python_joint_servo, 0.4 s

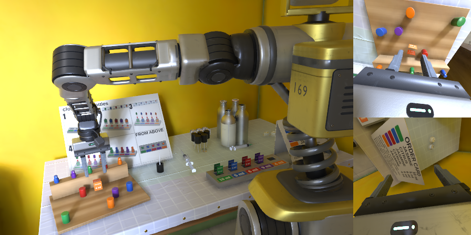R joints 36 57 -33 114 58 -87 -62, 467 -289 981, 37 7 -93, 91 17 37, 110. L joints 45 92 -80 86 -86 55 10, 296 568 852, 0 0 -100, -29 96 0, 47. Torso joints 473. Base. Camera -532 366 1293, 94 -9 -31, -11 -99 -4
right.servo_j([0.634, 0.997, -0.583, 1.982, 1.012, -1.526, -1.085])
right.gripper.move(0.110)
left.servo_j([0.786, 1.601, -1.390, 1.502, -1.495, 0.966, 0.176])
left.gripper.move(0.047)
torso.move(0.473)
base.move(0.000, 0.000, 0.000)

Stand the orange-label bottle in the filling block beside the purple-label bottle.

left.servo_j([0.778, 1.593, -1.396, 1.491, -1.497, 0.952, 0.174])
